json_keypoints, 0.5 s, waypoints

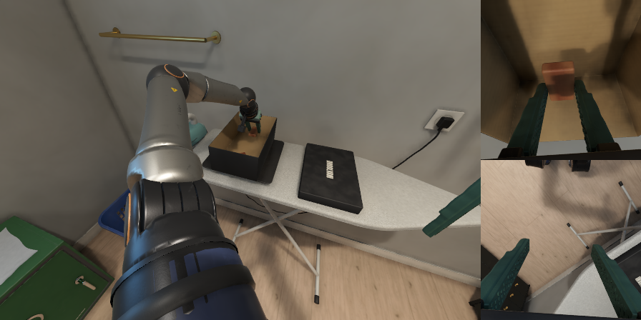R 346 36 1193, 0 0 -100, 0 100 0, 80. L 435 706 976, 39 37 -84, -71 71 -1, 34. Camera 76 77 1402, 32 69 -64, 91 -42 0
{"right": {"points": [345.8, 36.1, 1313.1, 345.8, -13.8, 1193.1, 345.9, 86.2, 1193.2]}, "left": {"points": [388.5, 660.9, 1077.0, 416.0, 724.6, 975.5, 454.1, 686.4, 976.1]}}

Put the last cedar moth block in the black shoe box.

{"right": {"points": [345.7, 36.1, 1313.1, 345.7, -13.8, 1193.1, 345.8, 86.2, 1193.2]}, "left": {"points": [385.0, 663.6, 1025.0, 415.3, 724.8, 923.5, 449.0, 691.4, 924.5]}}
